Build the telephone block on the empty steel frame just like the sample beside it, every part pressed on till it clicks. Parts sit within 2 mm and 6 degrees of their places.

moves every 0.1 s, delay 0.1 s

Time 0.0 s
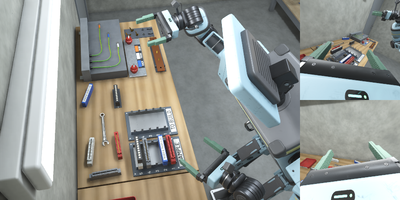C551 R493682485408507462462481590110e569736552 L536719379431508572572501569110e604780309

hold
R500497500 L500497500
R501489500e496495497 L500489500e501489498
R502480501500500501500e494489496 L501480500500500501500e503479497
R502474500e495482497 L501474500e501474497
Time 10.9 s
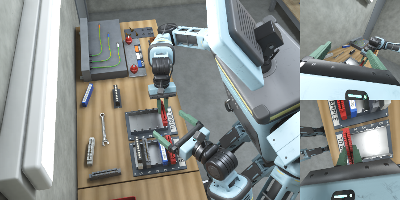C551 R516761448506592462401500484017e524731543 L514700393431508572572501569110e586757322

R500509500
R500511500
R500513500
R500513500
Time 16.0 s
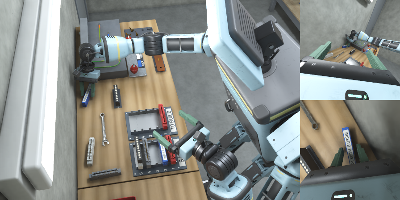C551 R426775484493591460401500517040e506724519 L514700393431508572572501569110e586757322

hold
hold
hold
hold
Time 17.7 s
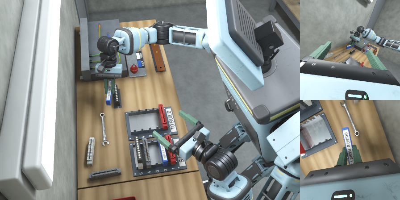C551 R464754467499592460400499500017e518724540 L514700393431508572572501569110e587757322

R548501477499494499500
R548501478500494499500
R547500478500494499500
R547500477500494500500
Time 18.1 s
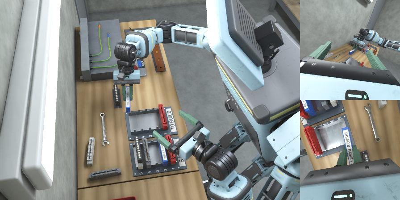C551 R485754457503592460400500491017e521725543 L514700393431508572572501569110e587757322

R547502477499494500500
R546504478499495499500
R541508481500496499500
R534512484500497500500
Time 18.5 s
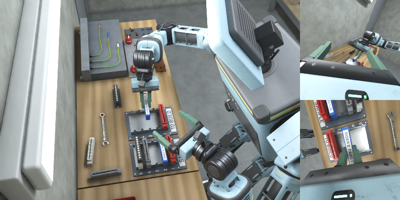C551 R502756449506591460401500485017e521728542 L514700393431508572572501569110e586757322

R522513490
R511512495
R503507498
hold
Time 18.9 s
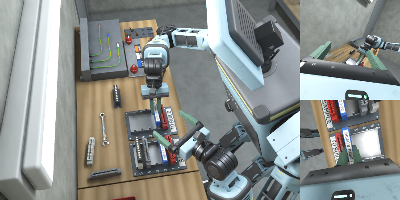C551 R508761447506591460401500484017e522731541 L514700393431508572572501569110e586757322

hold
R500500500
R500501500
R499504500
R498507500500500499500
R499509500
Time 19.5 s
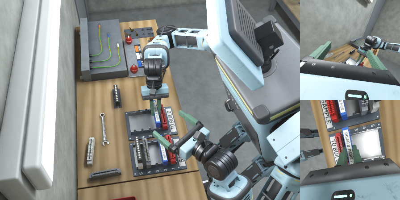C551 R508762447506591460401500484017e523732541 L514700393431508572572501569110e586757322

R500510500
R500511500
R500512500
R500515500501500500500
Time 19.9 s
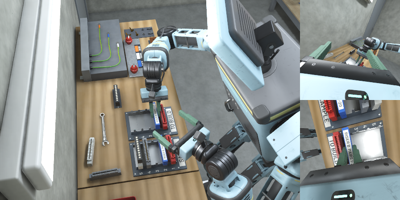C551 R508766446507591459401500484017e524733541 L514700393431508572572501569110e587757322

R500516500
R500514501
R500513501
hold
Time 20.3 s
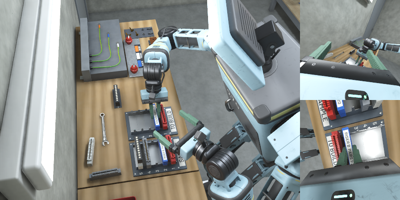C551 R508767446506591459401500484017e524733541 L515700393431507572572501569110e587757322

hold
R500507501
R500502501501500499510
R500501501501500499506
R500498499
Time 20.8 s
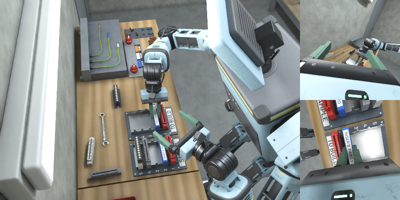C551 R508768447507591460401501484027e524734541 L514700393431508572572501569110e586757322

R501491499
R500483499
R497474496500503500500
R493467491500506500500
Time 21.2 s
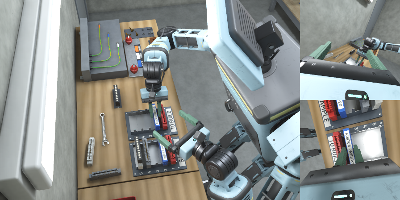C551 R507761446506591459401501486023e522732540 L514700393431508572572501569110e586757322

R486471481500512500500
R480478471500517500517
R478487467500519500500
R478493468500519500500
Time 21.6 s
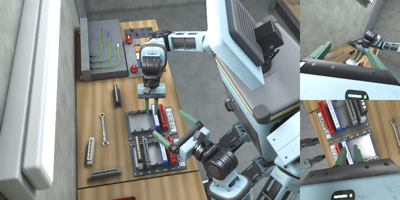C551 R501751437499591459400500504033e513732527 L514700393431508572572501569110e586757322

R479498470500519500500
R480499471500519500500
R481500472500519500500
R481500474500519501500
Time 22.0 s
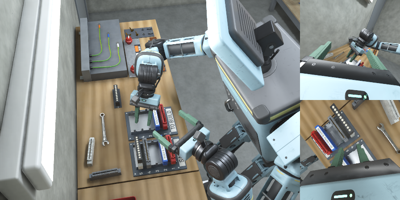C551 R491750422486591462407501536040e507733512 L514700393431508572572501569110e586757322

R481500475499519501500
R482500475499520501500
R482500475500520500500
R482500474500519500500
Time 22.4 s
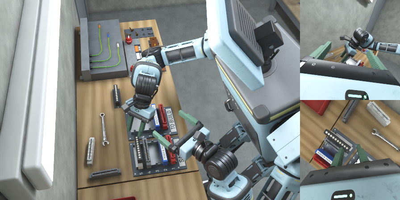C551 R484750412476591466419500559040e504733498 L514700393431508572572501569110e586757322

R482501474500519500500
R481500475500519501500
R481501474500519501500
R481503473500519501500
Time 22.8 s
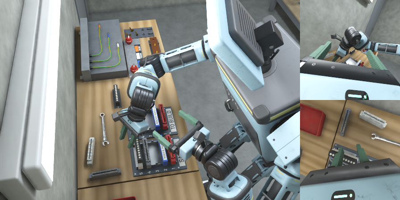C551 R475750401467591475439500579040e503730483 L514700393431508572572501569110e586757322

R480507472500519500500e499486466
R479511473500519500500e500484467
R478519475500519501500
R479527478500518501500
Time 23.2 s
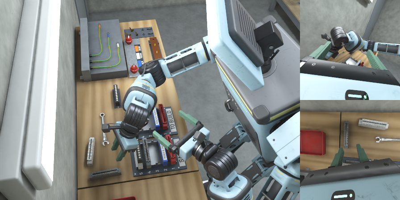C551 R467754389461591486465500594040e504725467 L514700393431508572572501569110e586757322

R485527486499512501500
R492522494499505500500
R497513499500501500500
hold
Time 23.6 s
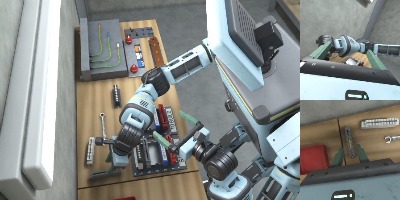C551 R461764384459591491479500598040e507727461 L514700393431508572572501569110e586757322

hold
R497506499
R494513499
R492518498
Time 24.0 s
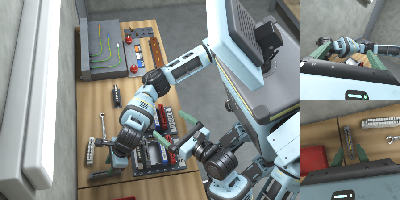C551 R460767384459591492479500598040e508727460 L514700393431508572572501569110e586757322

R490520498
R492518498
R495513499
R497507500
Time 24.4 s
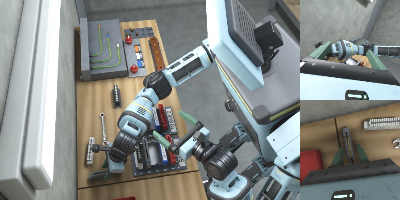C551 R457774383459591491479500598040e509729458 L514700393431508572572501569110e586757322

hold
R500500500499501500500
hold
R500500500500500500500
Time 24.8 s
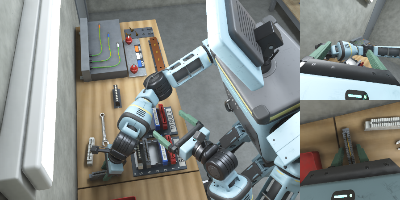C551 R456775383459591491480500598040e509729458 L514700393431508572572501569110e586757322

R500500500500500500460
hold
hold
hold
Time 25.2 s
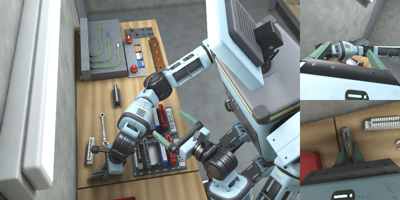C551 R456775383459591491480501598017e509729458 L514700393431508572572501569110e586757322

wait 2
R500498500
R500492500
R500483500500499500500
R501470502500495500500
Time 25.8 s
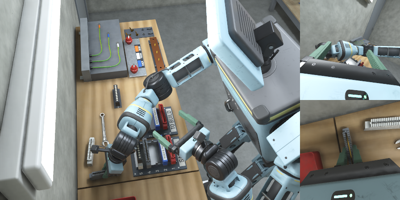C551 R456772383459591491480500598017e509728459 L514700393431508572572501569110e586757322

R503460506500491500500
R506460510500486500500
R509466514501483500500
R511472518500482500500
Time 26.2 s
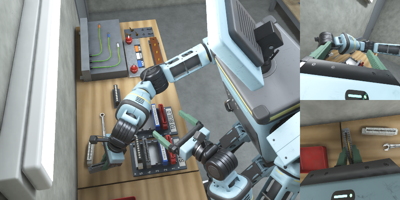C551 R458757386460590485464500593017e504723467 L514700393431508572572501569110e586757322

R512479521500482500500
R513487523500482500500
R514491524500482499500
R514495525500482499500
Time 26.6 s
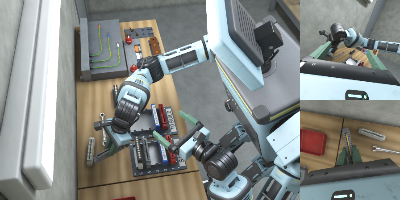C551 R463748395465590475440500580017e501723482 L514700393431508572572501569110e586757322

R514498525500482500500
R514500524500483500500
R514500523500482500500
R514500523500482500500
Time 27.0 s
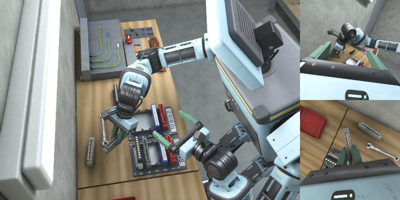C551 R470747407475590465419500559017e501725496 L514700393431508572572501569110e586757322

R514500524500482499500
R515500524500482499500
R515500525500482500500
R515501526500483500500
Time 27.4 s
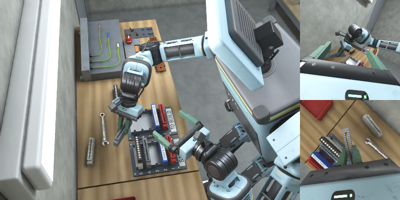C551 R477748418485590460406500534017e503726509 L514700393431508572572501569110e586757322

R515500526501483500500
R516501527501482500500
R517503529500482500500
R517506531500482500500
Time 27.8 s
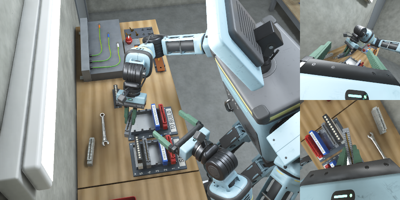C551 R483748428495591458401499512017e508726522 L514700393431508572572501569110e586757322

R517510531500482500500
R516518528500485499500
R513525523500488499500
R508523514500493500500
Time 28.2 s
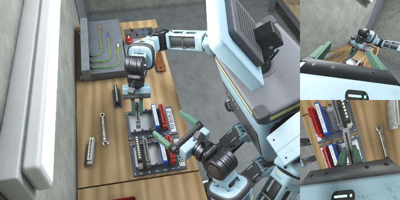C551 R490754441505591458401500488017e515727534 L514700393431508572572501569110e586757322

R503516506
R500508501
R500503500
hold
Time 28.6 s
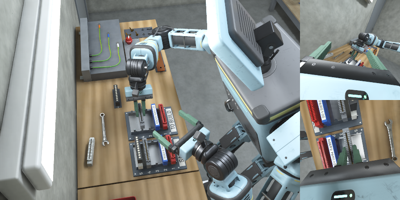C551 R491760444507591458401500484017e516728536 L514700393431508572572501569110e586757322

hold
R500505501501500500500
R500510501502500500500
R500511501
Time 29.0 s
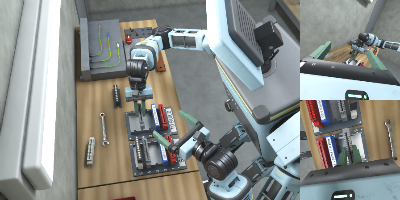C551 R491761444507591459401500484017e517729535 L514700393431508572572501569110e586757322

R500510500
R500511500
R500512500
R500513500
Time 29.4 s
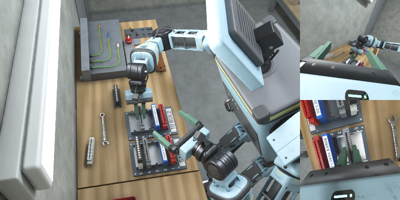C551 R491766444507591460401500484017e518731536 L514700393431508572572501569110e586757322

R500513501
R500514501
hold
hold
